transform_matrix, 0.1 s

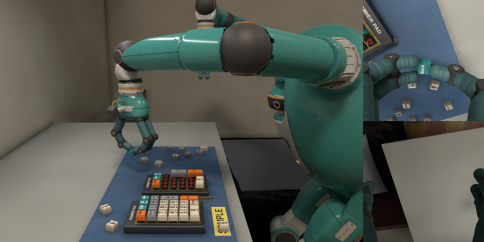R 392 -133 220, 0 0 -100, 0 100 0, 126, tips 0 -75 146, 12 74 147, -12 74 147. L 546 315 71, 0 1 -100, 91 -41 -1, 11, tips 0 15 130, 12 -13 131, -12 -13 131. Camera 337 1071 349, 11 -96 -25, -99 -12 -1
right matrix: -1.000 0.002 -0.001 0.392 0.002 1.000 0.001 -0.133 0.001 0.001 -1.000 0.220; gripper: 0.126; thumb: 0.000 -0.075 0.146; index: 0.012 0.074 0.147; middle: -0.012 0.074 0.147
left matrix: 0.406 0.914 -0.002 0.546 0.914 -0.406 0.013 0.315 0.011 -0.007 -1.000 0.071; gripper: 0.011; thumb: 0.000 0.015 0.130; index: 0.012 -0.013 0.131; middle: -0.012 -0.013 0.131

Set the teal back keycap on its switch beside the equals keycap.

right matrix: -1.000 0.002 0.000 0.392 0.002 1.000 0.001 -0.133 0.000 0.001 -1.000 0.221
left matrix: 0.771 0.636 -0.005 0.534 0.636 -0.771 0.013 0.323 0.005 -0.014 -1.000 0.072; gripper: 0.000; thumb: 0.000 0.012 0.128; index: 0.012 -0.010 0.129; middle: -0.012 -0.010 0.129
